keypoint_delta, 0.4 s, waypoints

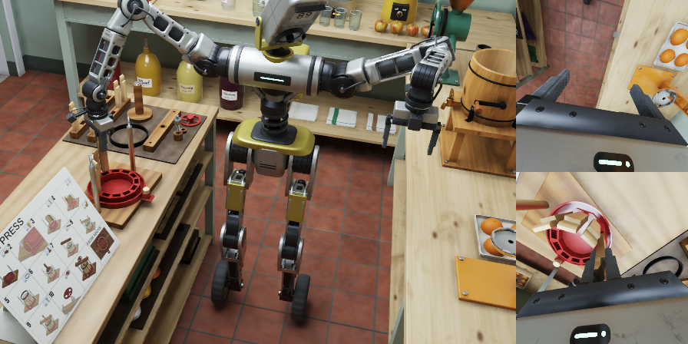R -464 1099 1579, 0 100 0, -68 0 73, 13. L 450 846 1278, 0 100 0, 98 0 -21, 110. Base. Camera 1273, 3 60 80, 100 -5 0

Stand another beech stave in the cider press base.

R499523500491500509509500490 L500500500
